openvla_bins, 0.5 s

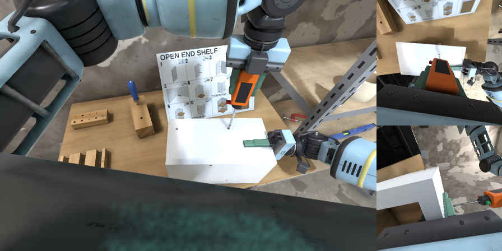R 181 64 534, -100 1 -1, 0 -60 -80, 18. L 135 -89 425, -1 59 81, 99 12 -8, 42. Base. Head 9 53. Camera 627, 0 -60 -80

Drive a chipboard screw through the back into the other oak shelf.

128 128 128 128 128 128 2 127 130 130 128 128 128 74 128 128 128 128 128
